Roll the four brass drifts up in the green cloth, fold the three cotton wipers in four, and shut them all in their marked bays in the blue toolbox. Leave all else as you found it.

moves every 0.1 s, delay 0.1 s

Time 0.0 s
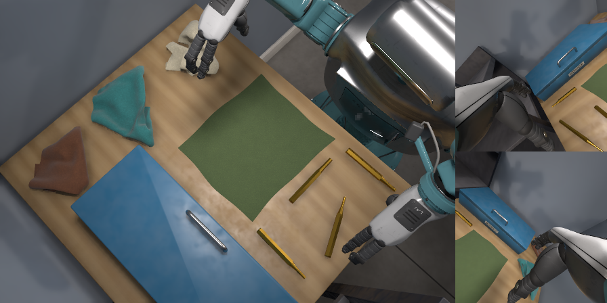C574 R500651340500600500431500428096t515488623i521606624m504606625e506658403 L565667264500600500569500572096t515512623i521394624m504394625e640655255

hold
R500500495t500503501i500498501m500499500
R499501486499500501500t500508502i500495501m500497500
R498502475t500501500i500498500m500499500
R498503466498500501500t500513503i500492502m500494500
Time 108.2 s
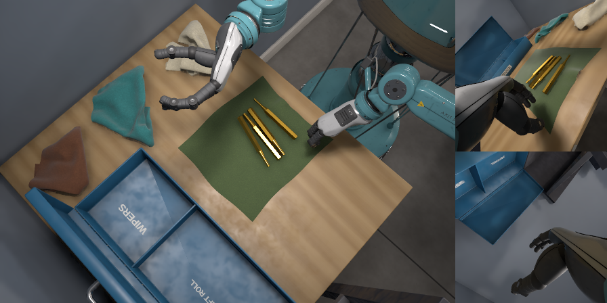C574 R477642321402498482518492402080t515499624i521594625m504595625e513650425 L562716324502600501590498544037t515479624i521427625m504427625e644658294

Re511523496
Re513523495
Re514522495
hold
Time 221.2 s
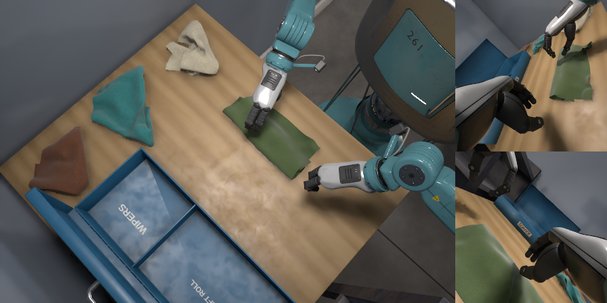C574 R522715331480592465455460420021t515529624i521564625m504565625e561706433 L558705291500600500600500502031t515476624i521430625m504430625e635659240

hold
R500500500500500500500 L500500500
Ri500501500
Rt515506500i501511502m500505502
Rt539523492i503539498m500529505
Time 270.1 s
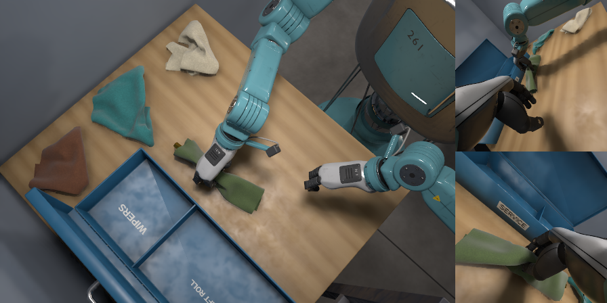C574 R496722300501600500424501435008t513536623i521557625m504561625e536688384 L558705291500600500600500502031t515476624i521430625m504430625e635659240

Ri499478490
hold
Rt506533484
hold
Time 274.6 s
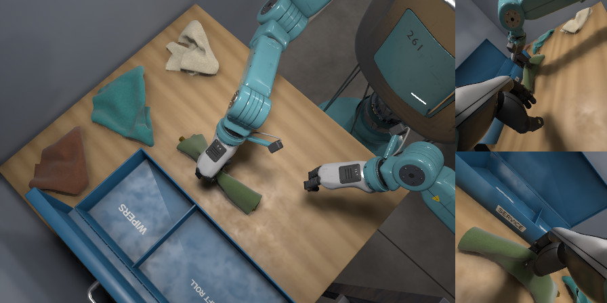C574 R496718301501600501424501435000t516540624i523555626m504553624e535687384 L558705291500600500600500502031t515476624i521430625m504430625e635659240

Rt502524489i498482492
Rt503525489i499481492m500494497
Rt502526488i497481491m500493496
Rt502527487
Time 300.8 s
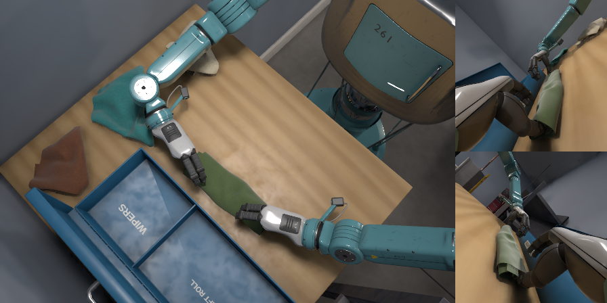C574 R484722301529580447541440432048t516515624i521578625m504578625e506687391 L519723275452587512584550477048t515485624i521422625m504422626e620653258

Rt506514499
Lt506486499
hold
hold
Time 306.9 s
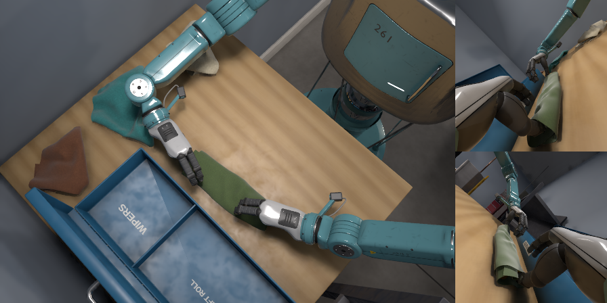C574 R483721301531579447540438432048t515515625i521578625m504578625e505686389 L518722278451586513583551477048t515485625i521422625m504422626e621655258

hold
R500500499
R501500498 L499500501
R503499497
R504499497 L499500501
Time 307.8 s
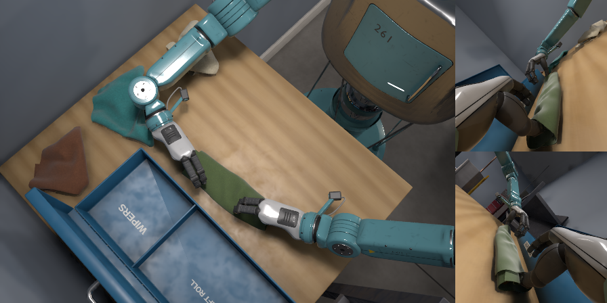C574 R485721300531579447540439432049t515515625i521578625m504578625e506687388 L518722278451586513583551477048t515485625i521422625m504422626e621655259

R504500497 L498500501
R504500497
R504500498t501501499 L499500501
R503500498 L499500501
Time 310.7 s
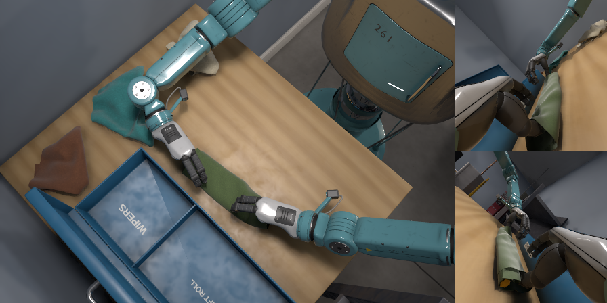C574 R483721302533578446541437434048t516516624i521578625m504578625e505685387 L516722279451586513583551477048t515485624i521422625m504422626e620656259

R489501514499497499500t500505500i500497500m500498500
R492501516498496499500t500503500
R496500516498494499500t500506499i500496499m500497499
R500501516498494499500t500499500i500499500m500499500
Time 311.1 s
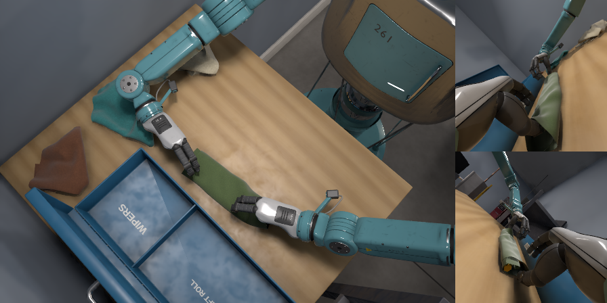C574 R480722309538575446544434439042t515519624i521575625m504576625e502680385 L516722279451586513583551477048t515485625i521422625m504422626e620656259

R504501514499494499500t500499500
R506502512500495499500
R506501508500496499500
R505501504
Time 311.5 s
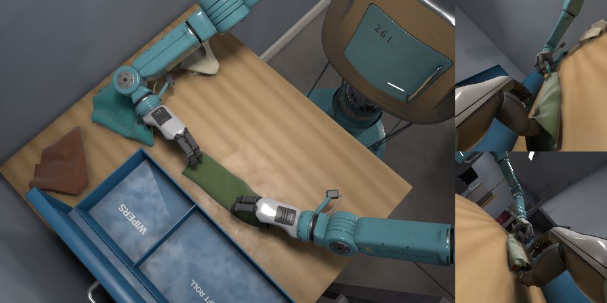C574 R482722314543574448547433443042t515518624i521575625m504576625e502680386 L516722279451586513583551477048t515485625i521422625m504422626e620656259

hold
R501500501
hold
hold
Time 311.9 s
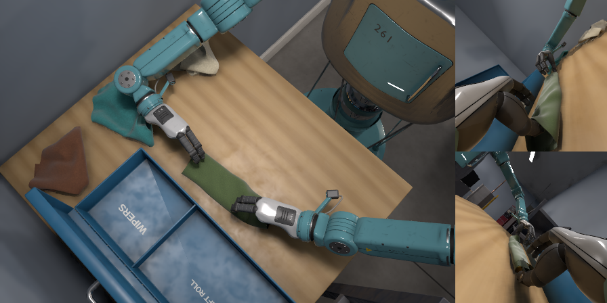C574 R483722314543574449548433443042t515518624i521575625m504576625e502681387 L516722279451586513583551477048t515485625i521422625m504422626e620656259

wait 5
R501500498
R503500497
R504500497
R505500497
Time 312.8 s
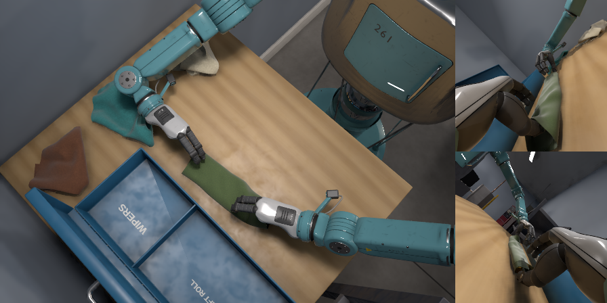C574 R484722313543574449548433443042t515518624i521575625m504576625e503682388 L516722279451586513583551477048t515485625i521422625m504422626e620656259

R505499496
R505500496
R505500497
R505500496 Lt500499499
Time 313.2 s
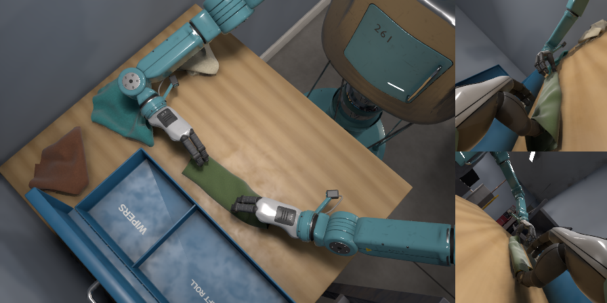C574 R485722312543574449548433443044t515517624i521575625m504576625e504684389 L516722279451586513583551477049t515486625i521422625m504422626e620656259

R505500496t500502500 Lt501498499
R506501495t500503500 Lt501497499
R507501495t500504500 Lt502496500
R507501495t501505500 Lt503494500
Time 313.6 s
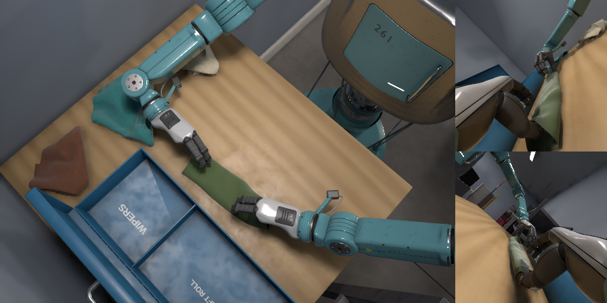C574 R487722311543574449548433443046t514515624i521575625m504576625e505685389 L517722279451586513583550477052t513489624i521422625m504422626e620655259

R498501501t502506500 L500500500500500500500
Rt502507500 Lt505491500
Rt502507500
Lt504492500
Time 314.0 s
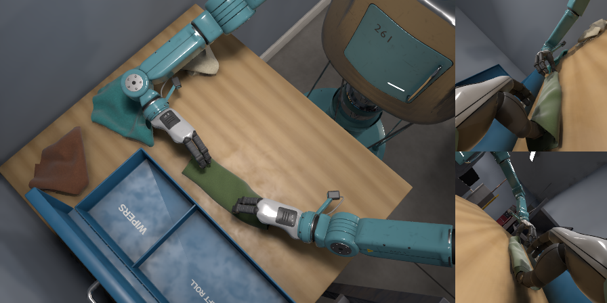C574 R486722311543574449548433443044t515517624i521575625m504576625e505685389 L517722278452587513583550477050t514487624i521422625m504422626e620655259

Lt504492500
hold
Rt502506500 Lt504492500
Lt505493500
Lt505492500
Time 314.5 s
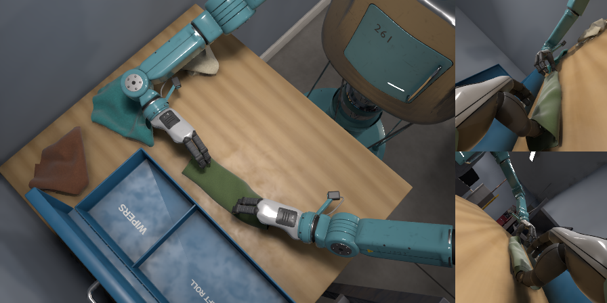C574 R486722311543574449548433443043t515517625i521575625m504576625e505685389 L517722278452587513584550477049t515485625i521422625m504422626e620655259

hold
Rt501507499
hold
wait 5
Lt504492499
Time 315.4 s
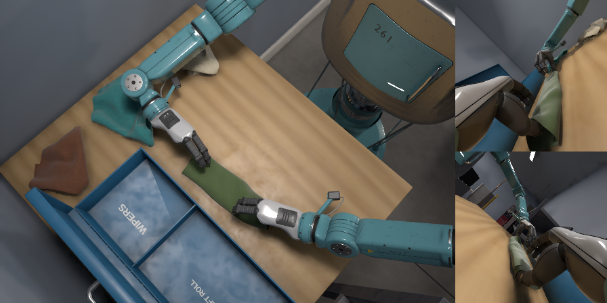C574 R486722311543575449548433443043t515518625i521575625m504576625e504685389 L517722278452587512584550477048t515485625i521422625m504422626e620655259

Rt501507499
hold
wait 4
Lt505492499
hold
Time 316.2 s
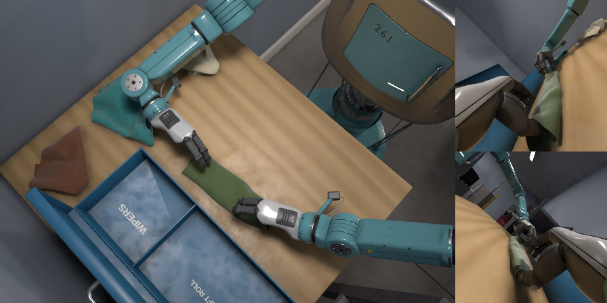C574 R486722311543575449548433443043t515518624i521575625m504576625e504685389 L517722278452587512584550477048t515485624i521422625m504422626e620655259

hold
Lt504492499
hold
hold
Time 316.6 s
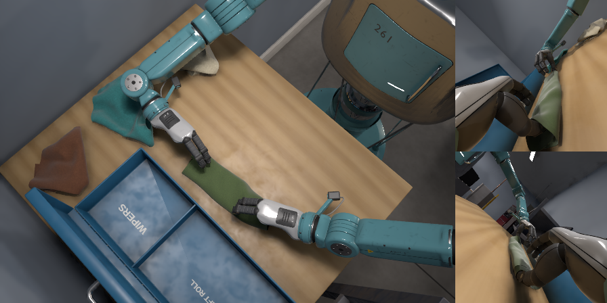C574 R486722311543575449548433443043t515518624i521575625m504576625e504685389 L517722278452587512584550477048t516485624i521422625m504422626e620655259

hold
hold
hold
hold
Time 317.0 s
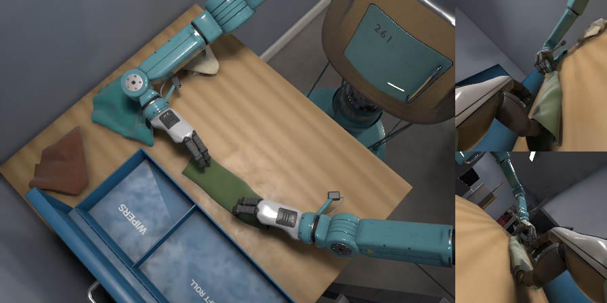C574 R486722311543575449548433443043t515518624i521575625m504576625e504685389 L517722278452587512584550477048t516485624i521422625m504422626e620655259

Rt501506498
hold
Lt503492500
hold
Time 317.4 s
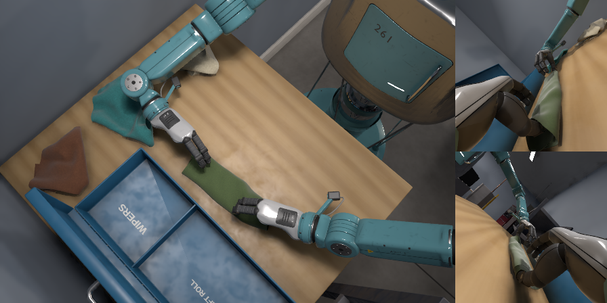C574 R486722311543575449548433443043t515518623i521575625m504576625e505685389 L517722278452587512584550477048t516484624i521422625m504422626e620655259

Rt501507500
hold
R502500499
R503498499 Lt503493499
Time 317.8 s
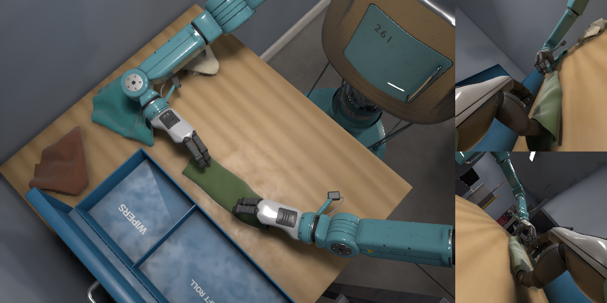C574 R486722311543574449548433443043t515518624i521575625m504576625e505685389 L517722278452587513584550477048t515485625i521422625m504422626e620655259

R504496500
R504495500t502507500
R503495500
R503495500
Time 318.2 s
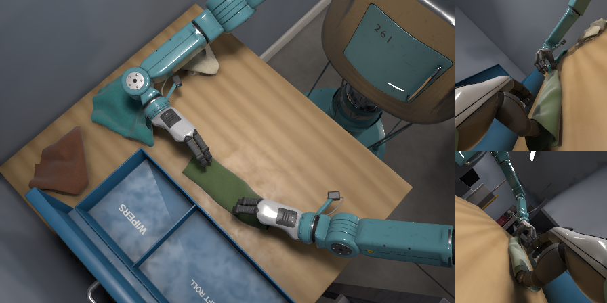C574 R487720312543575449548433443043t515518624i521575625m504576625e505686391 L517722278452587513584550477048t515485624i521422625m504422626e620655259

R504495500 Lt504493500
R504495500
R504495499
R503495499t501508499
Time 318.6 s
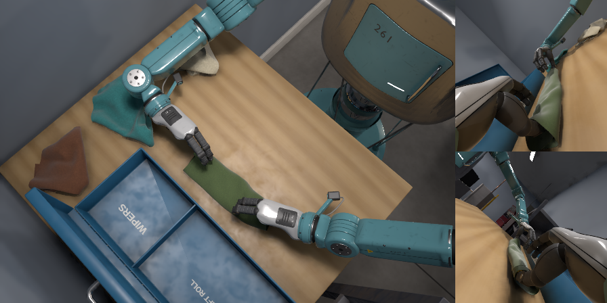C574 R488719312543575449548433443043t515517625i521575625m504576625e505688393 L517722278452587513584550477048t515485625i521422625m504422626e620655259

R504495499 Lt505492499
R504495499t501509499
R503496498
R503497498 L498499503
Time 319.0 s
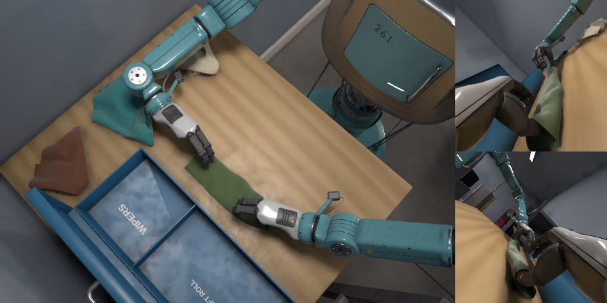C574 R489717313543575449548434443043t515517625i521575625m504576625e506688395 L517722278452587512584550477048t515485624i521422625m504422626e620655259

hold
hold
hold
Rt502510499
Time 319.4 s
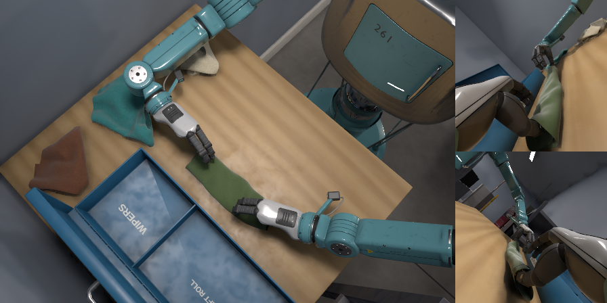C574 R489716313543575449548433443043t515517625i521575625m504576625e506688395 L517722278452587512584550477048t515485624i521422625m504422626e620655259

Rt501507499
Rt499496500 Lt498503500
Rt499493501 Lt497505501
Rt499493501 Lt496506501
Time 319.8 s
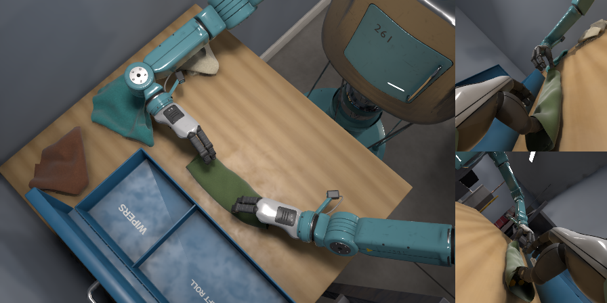C574 R489716312543574449548433443037t516524624i521575625m504576625e506689395 L517722279451586513583550477043t518480624i521422625m504422626e620655259

hold
Lt499502500
hold
hold
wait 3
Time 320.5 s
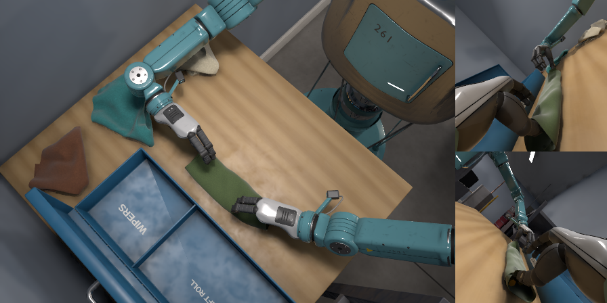C574 R489716312543574449548433443042t515519625i521575625m504576625e506689395 L517722279451586513583550477048t515485625i521422625m504422626e620655259

hold
R499502500
R499504501
R499505501
R498505501
R498505500
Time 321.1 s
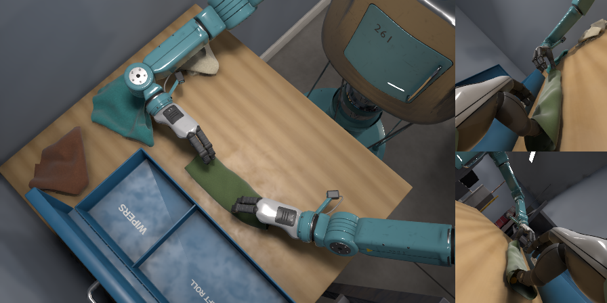C574 R489718312543574449547433443042t515518625i521575625m504576625e506688394 L517722279451586513583550477048t515485625i521422625m504422626e620655259

R499506500
R500506501
R500506500
R500506499
